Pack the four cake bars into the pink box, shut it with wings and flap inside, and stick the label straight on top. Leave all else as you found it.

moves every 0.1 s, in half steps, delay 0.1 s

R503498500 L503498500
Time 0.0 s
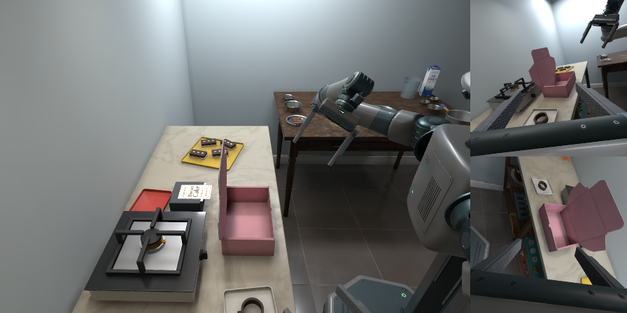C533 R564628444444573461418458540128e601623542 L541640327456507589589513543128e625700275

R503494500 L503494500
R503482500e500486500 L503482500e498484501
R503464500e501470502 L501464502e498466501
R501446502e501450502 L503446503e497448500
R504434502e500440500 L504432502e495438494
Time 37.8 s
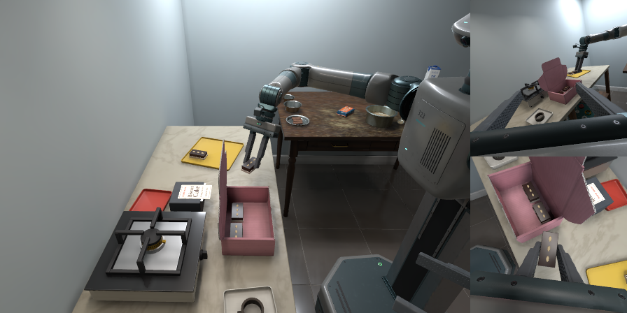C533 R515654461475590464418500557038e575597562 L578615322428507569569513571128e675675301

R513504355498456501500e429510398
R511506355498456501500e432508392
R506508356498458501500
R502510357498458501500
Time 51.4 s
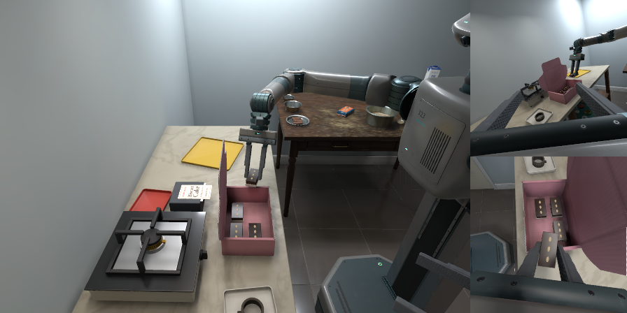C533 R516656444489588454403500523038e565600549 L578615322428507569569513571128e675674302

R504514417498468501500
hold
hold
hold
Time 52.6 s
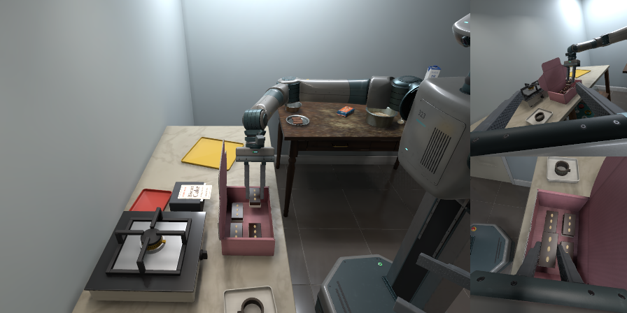C533 R517665429500588453400500502038e558606535 L579615322428507569569513571128e675675302

R503578503
R503546503
hold
R501508502500500500511
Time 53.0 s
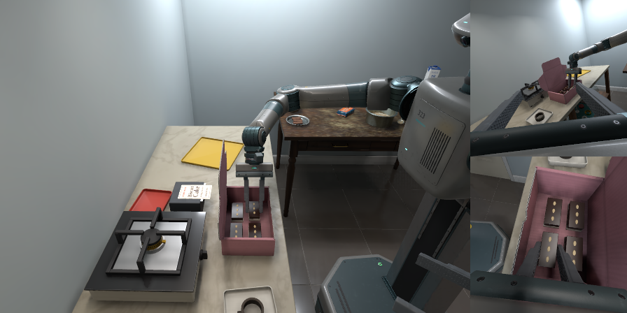C533 R517680429500588453400500502038e560615535 L578615322428507569569513571128e675675302

R501500502
hold
hold
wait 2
R501468502 L473498524488506495492
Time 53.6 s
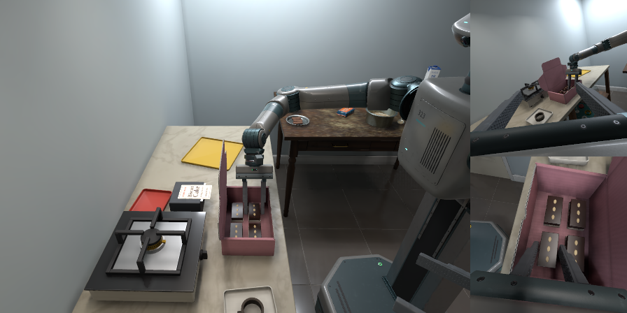C533 R517681429500588453400500502049e560615534 L578615322428507569569513571128e675675302

R501438502e493464501 L445496546474510488484
R501400502e492442507 L419496563463514482500
R503384503500500500497 L415496567459514480492
R505372512501500502496 L414496565459516480500
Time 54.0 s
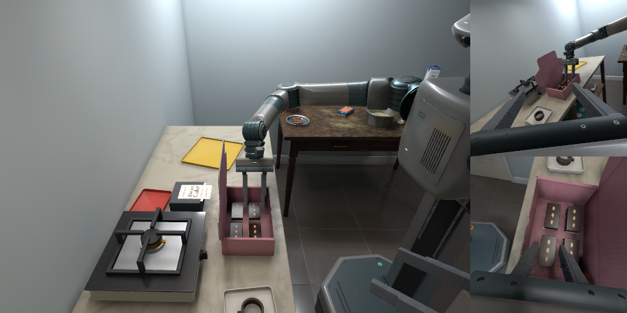C533 R517671429499588453400500502049e559611535 L569615329433521571575517564104e670667293

R510372520503500500500 L415494564460516482492
R513390536506500500500 L423496557464514484500
R518410548507500499500 L433496551468510485500
R523428557509500498497 L442496543472508487492e423388461
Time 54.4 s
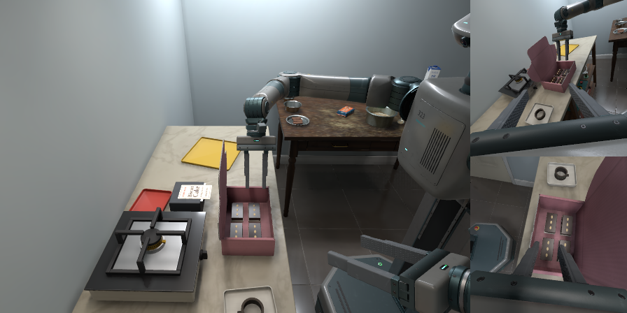C533 R518652432499589455400500502045e559599537 L555615339444544570582522552096e656645277

R522436561510500499496 L448494538474508488500e413412480
R520442559510498499500 L451494535475508490500e393452506
R516446558510498499500 L451496535476508491500e372488533
R503440558514500498497 L445496540475510490492e346510558
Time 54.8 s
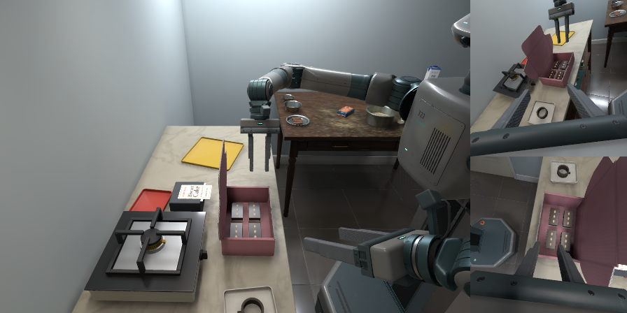C533 R521641442499591459400500502041e561592543 L546614345451558565586523545088e642629273

R485426561520500498500 L433494548471512485500e330492570
R458414561528500499497 L426492555466512482492e324466578
R436410551531500499500 L418490559460514482500e335428573
R418412540534500499500 L417490560459514483492e358400566
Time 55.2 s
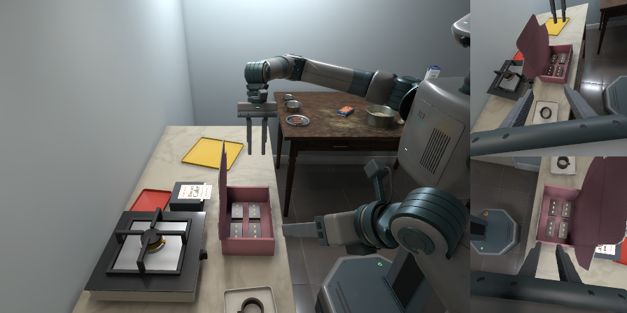C533 R517630451500595470400500502035e562583544 L535614352461571558591522535072e616628283

R406416529535500501500 L416490558459516483500e377372560
R398420520535500501497 L417490557460516482492e391362564
R393424514535500501500 L417490554460514482500e400356572
R406436508530500500500 L417490554460514482492
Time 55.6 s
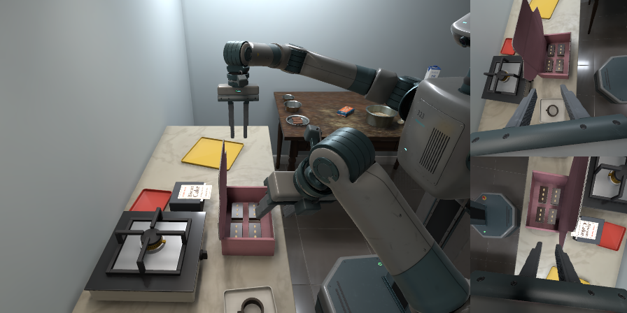C533 R502616456501599489400501501032e558570528 L520613362475587543596517521056e594610293

R440458505521500503500 L414488554459514483500e411362605
L414488557460516485492e414364623
R494494505 L414486557460516485500e425356638
L419486556461514483492e429380661
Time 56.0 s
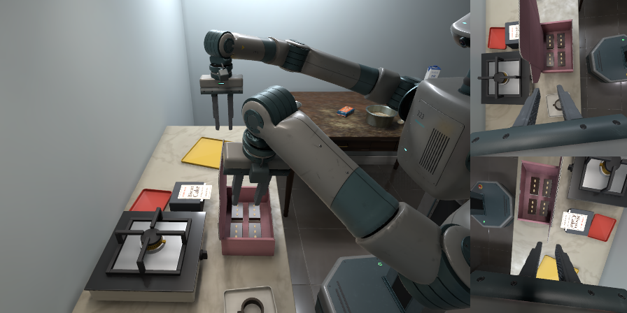C533 R491609456501600500400501501032e555563511 L506612371489597523599510509040e578587309

L422486550463514485500e433406679
R501500502500500500500 L426488543467512487500
L450492531476510491500
L475496517
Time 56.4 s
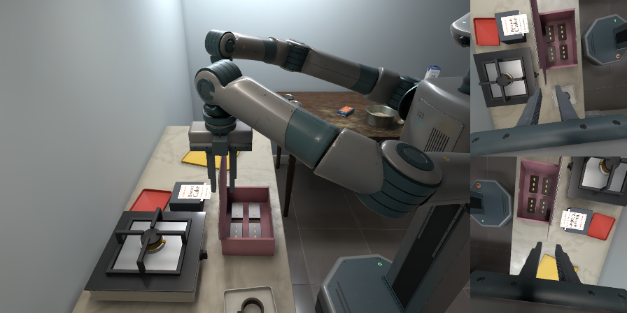C533 R491610457500600500400500501032e555563511 L493610379500600504600500500032e567569336

hold
L502500499500500503500
R505496496
hold
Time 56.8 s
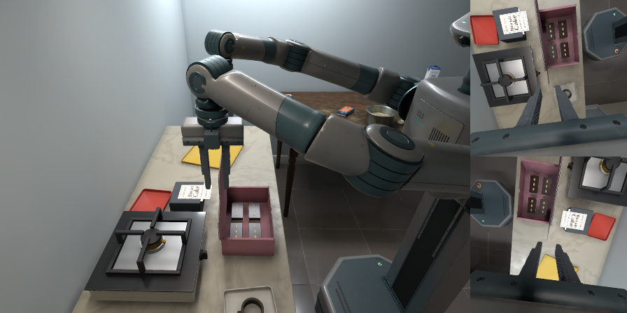C533 R491610457500600500400500501032e555563511 L490609380500600500600500498032e565567346

hold
hold
L507498502
L507498502
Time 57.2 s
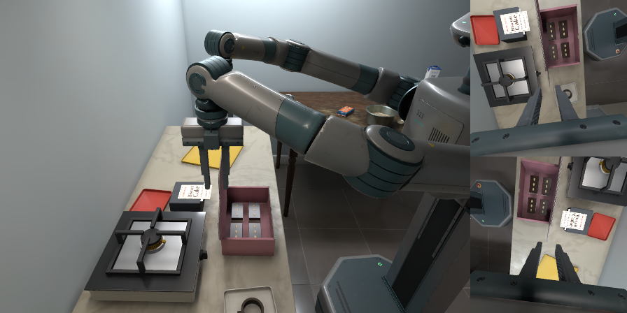C533 R491610457500600500400500501032e555563511 L490609380500600500600500498032e565567346

hold
hold
hold
R506544500500502500500 L503544500
R508590501500502503500 L500592500498502501500
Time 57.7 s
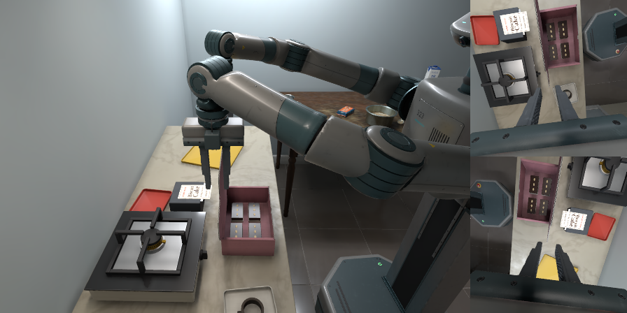C533 R491610457500600500400500501032e555563511 L490610380500600500600500498032e565567345

R507632502 L499632498
R503640500 L499640498
R503622500 L502622499
R504596499 L504598499
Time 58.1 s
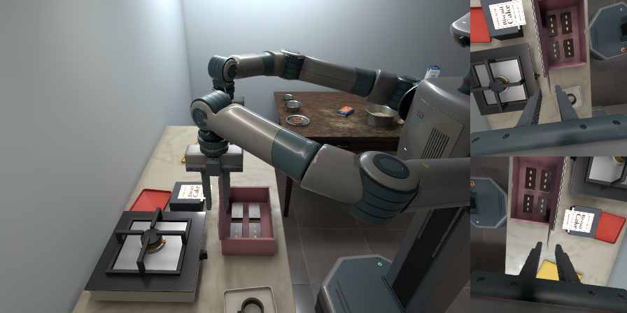C533 R492630457499600500400499502032e553572516 L490630380500600499600500497032e564577341

R506558500 L504558499
L506528500
hold
R503498500500500500493 L503500500501500502493
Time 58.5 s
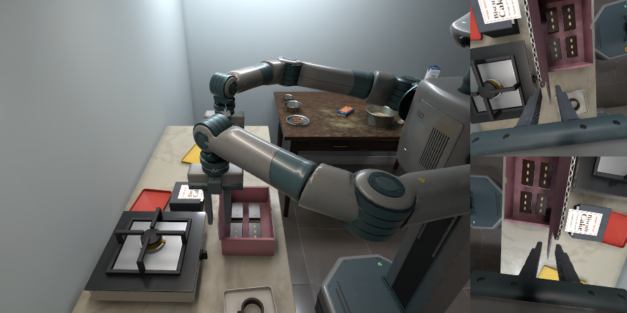C533 R492640457499600500400499502032e553579518 L490640380500600499600500497032e564584338

hold
R502498499500500500493 L503498500500500500493
hold
R503498500500500500493 L503496500500500500493
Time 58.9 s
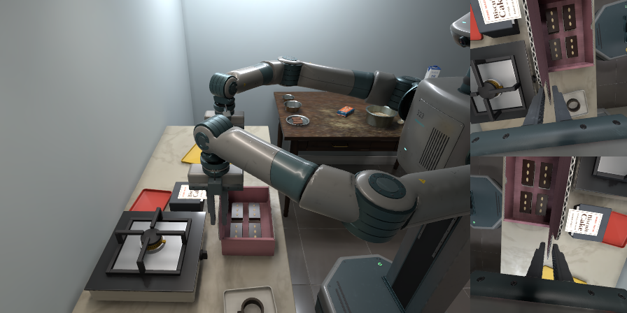C533 R492640457499600500400499502017e553579518 L490640380499600500600501497018e564584337

L503496500
R503498500500500500497 L503496500500500500496
L503498500
R503498500500500500497 L503498500500500500497
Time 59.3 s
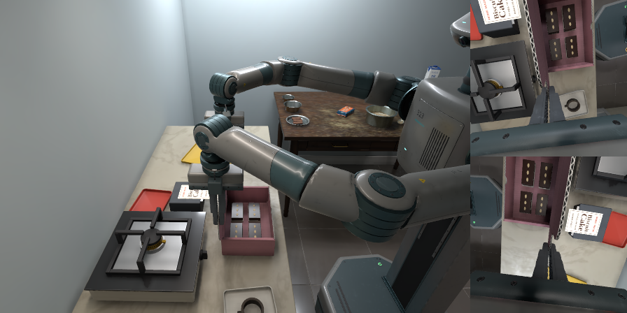C533 R492640457499600500400499502004e553579518 L490640380500600500600500497005e564584337

R503498500
hold
hold
hold
R503498500500500500504 L503498500500500500504
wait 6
L504496499
hold
hold
hold
R508498501500516500500 L509496498501484502500
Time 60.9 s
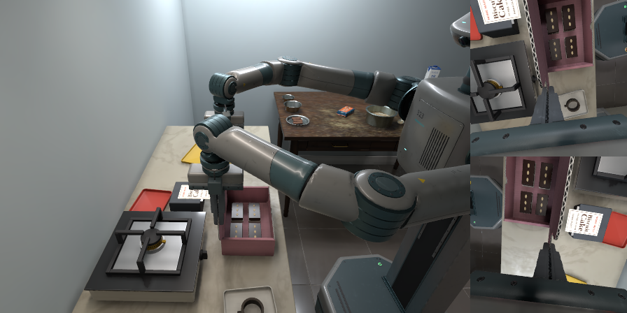C533 R492640457500600500400500502002e552579517 L490640380500600500600500497002e564584338

R514498498500532500500 L514496498501470502500
R519498497500546500500 L518496500501456502500
R520498496500550500500 L520498501501452502500
R520498496500550500500e503496503 L520498504500450500500
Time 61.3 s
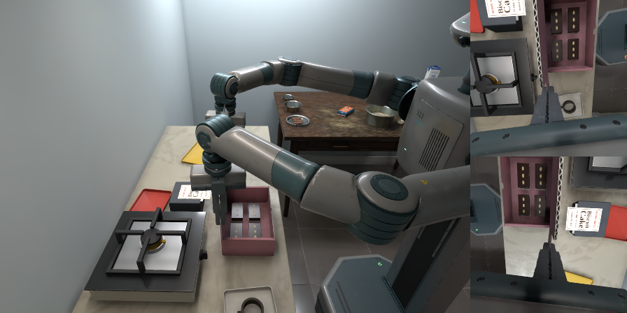C533 R493640457500600500401500516002e553579518 L492640380499600500599501510002e565584336

R520498496500550500500e503496503 L521498506500450500500
R519498494500550500500e502494499 L519496507500450500500
R519498494500550500500 L521498508500450500500
R519498491500550500500 L519498510502450499500
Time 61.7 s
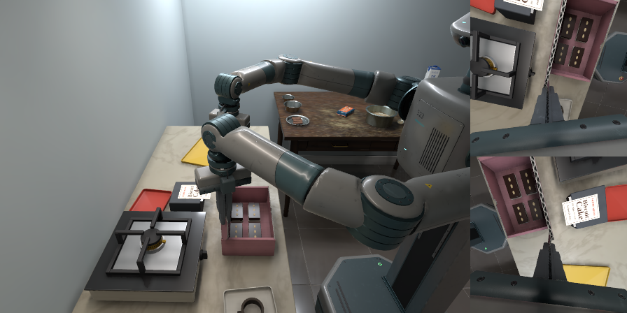C533 R496640456499600500410499543002e553578520 L494640381499600500593501538002e565585334

R518498490500550500500 L519498510502450499500
R516498488500550500500 L518498511502450499500
R515498487500548500500 L518496511500450500500
R515498487500548500500 L516496512500452500500
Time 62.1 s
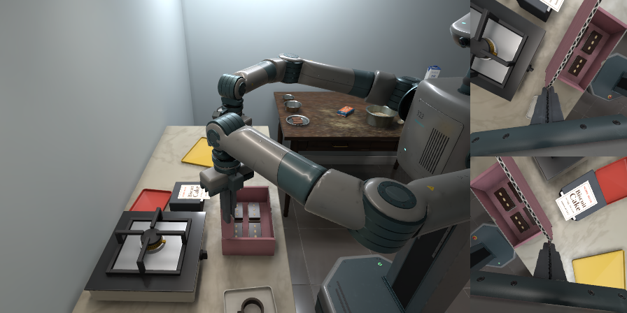C533 R499640454499600500425499566002e554577520 L497640382500600500578501562002e566585332

R512498487500550500500 L515496514500452500500
R512498487500550500500 L513498515501452502500
R511498485500550500500 L512498516501450502500
R511498485500550500500 L512498516501450502500
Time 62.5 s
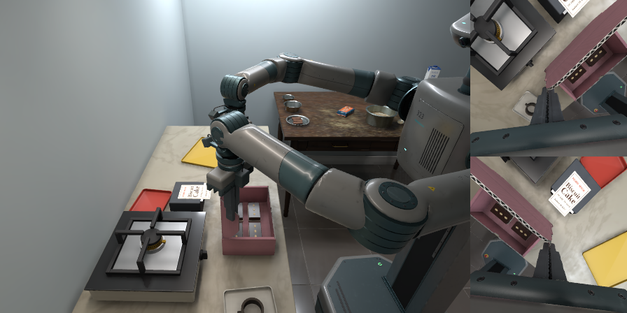C533 R501640452499600500447500585002e553577519 L499640384500600499558501581002e566585332

R510498484500550500500 L512496516500450500500
R510498484500550500500 L510496518500450500500
R507498483500548500500 L507498517500450500500
R505498482500548500500 L507498517501452502500
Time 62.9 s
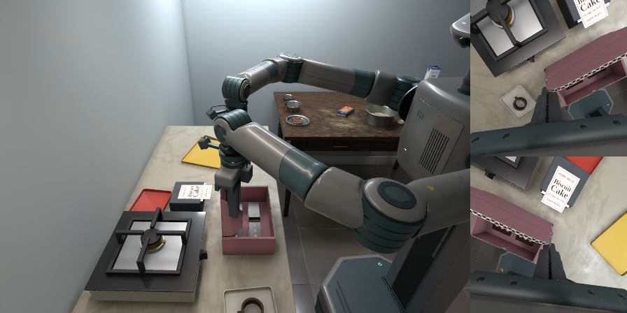C533 R502640449499600500473500596002e553576518 L500640387499600499533501594002e566585333

R505498482500548500500 L505498517501452502500
R503498482500550500500 L505498517501452502500
R504498483500548503500 L505498517501454502500
R514504488499534514500 L515504511502466514500
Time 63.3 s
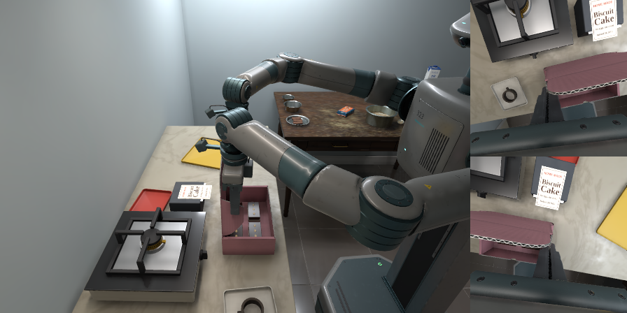C533 R502640446499600500500500600002e553575516 L501640390499600500506500600002e565585334

R527512495500518530500 L527510506502482530500
R538518498500506543500e517486552 L538516501503492543500
R543522500501502547500 L544522499503498546500
R543524500501500547500 L541524498503500546500
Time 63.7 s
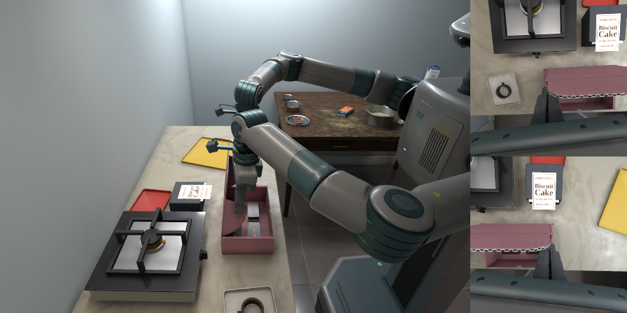C533 R505642445486599501515502599002e554574520 L504642391486599500491499600002e568586327

R540528500503500546500 L538528498503500546500
R535530501504498544500 L536532498501502544500
R533534501504498544500 L534534497500504545500
R531534502504496544500 L533536495500506545500
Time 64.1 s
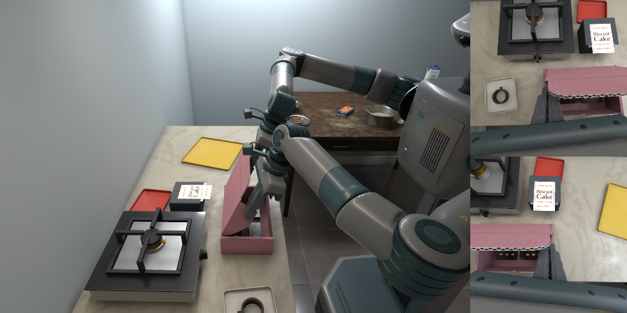C533 R511646445459591501513505599002e556573526 L510646391459591501492496600002e574591315

R530536503506494546500e493522498 L530538495498506547500e528548462
R527538503507494544500e486534475 L527540495497506545500
R522538504508494546500 L523542496496506546500
R521540503507496544500 L520542496496506546500
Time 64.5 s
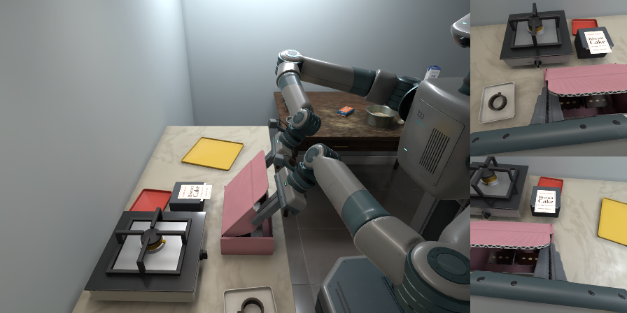C533 R516653445436577501508505600002e555577525 L514652390436577501497496600002e579598308

R518540503509496543500 L519542497496506544500
R513526502505498530500 L514530498497504532500
R508512501
R504502502500500506500
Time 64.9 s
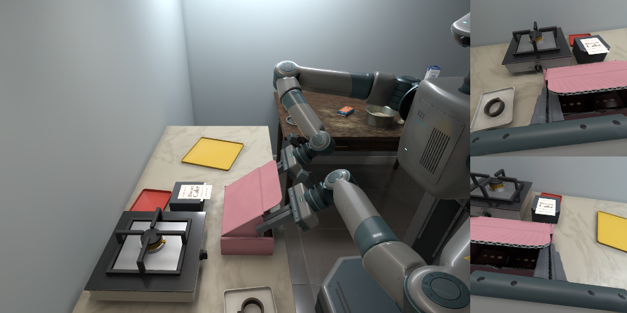C533 R518659445419559502504502600002e552587519 L517659390419559502501498600002e583610305

hold
hold
hold
hold
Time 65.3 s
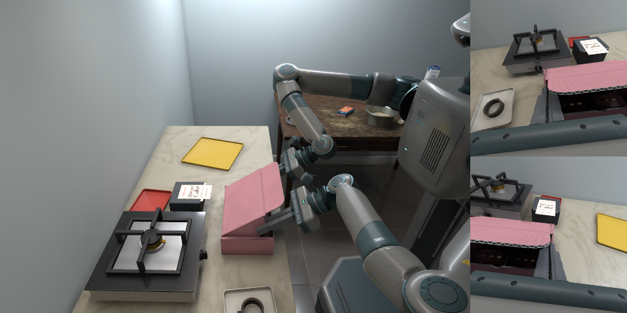C533 R519660445418557502504502600002e552588519 L517659390418557502501498600002e583611305

L502502499502500499520
hold
L502498499500500500500
hold
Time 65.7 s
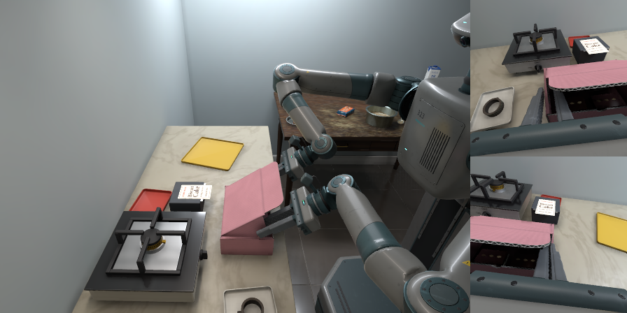C533 R519660446418558502504502600002e552588519 L517660390418557502501497600022e583611305

L514490501497502497500
L537476500496502493500
L561458494495504486500e502456487
L577446485496502477500e505438482
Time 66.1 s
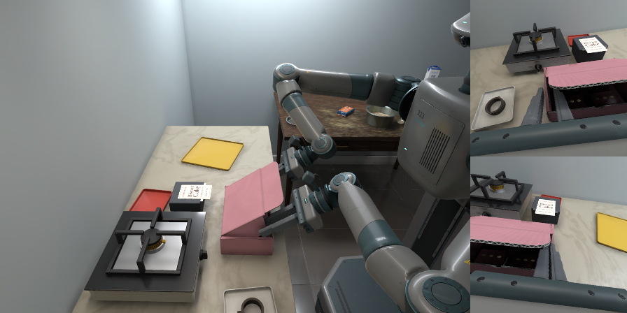C533 R519660445418558502504502600002e552588519 L520658390419559502502499600022e583610305

L563440460497502476500e527430461
L533442428e557440431
Re500502497 L491446417501506486500e575444418
L456450438505516482500e567446431
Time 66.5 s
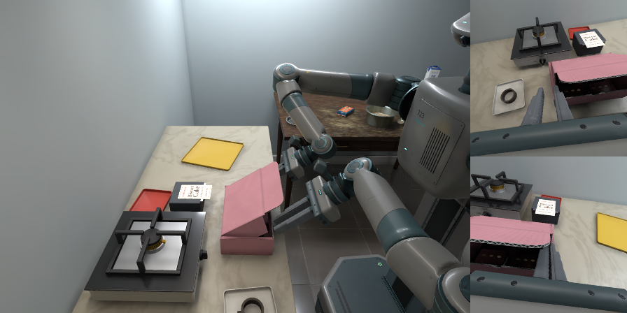C533 R519660446418558502504502600002e552588519 L529649382427568502503500600022e587600299

Re500500497 L432452474510524475506e542448460
L423454506513530470500e515450487
L424462529515532468515
L428468545516534470500
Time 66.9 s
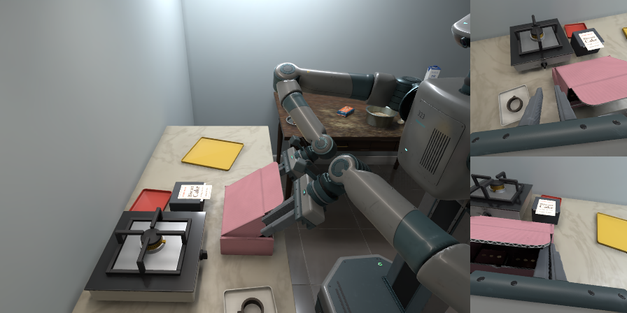C533 R519660445418558502504502600002e552587519 L519642377438577515516494599037e595592290

L432480562516534470511
L437496580516532470500
L443510598515532471519
L449524612515532471500
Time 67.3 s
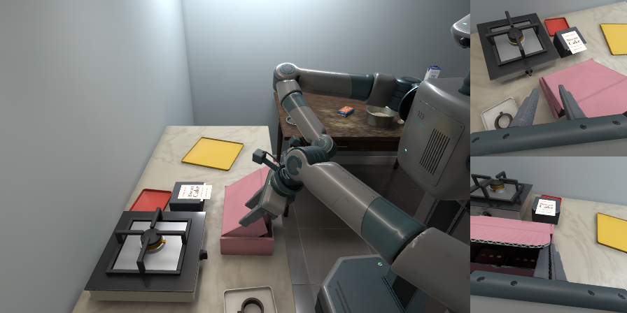C533 R519660445418558502504502600002e552587519 L507639387457585532532481593062e589588297

L453530622515532471519
L452534625513532470500
L452534625513532470518
L454532620513532472500
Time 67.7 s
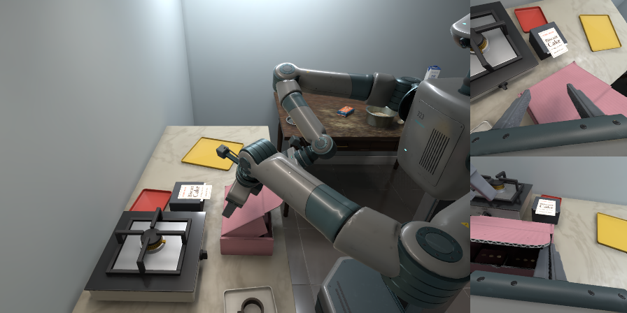C533 R519660445418558502504502600002e552587519 L498644407480587545543467584100e575592314

L465536605513528475505
L484544578510520484500
L504554547505512490500
L517556520
